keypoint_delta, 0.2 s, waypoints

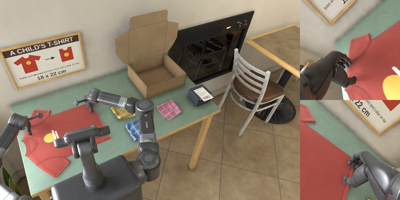R -328 1133 1034, 1 100 0, -49 0 87, 41, tips 15 19 124, 21 74 125, 4 75 125, -13 76 122, -28 77 109. L -644 1135 852, 0 100 0, 50 0 -86, 41, tips 15 -19 124, 21 -75 125, 4 -75 125, -13 -76 122, -27 -78 109. Base. Camera 1157, 3 71 70, 100 -4 0

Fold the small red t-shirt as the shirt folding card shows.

R501501500501501495496501502t500500500i500500500m500500500r500500500l500500500 L501501499496500506502500498t500500500i500501500m500499500r500500500l500501500 B500501500
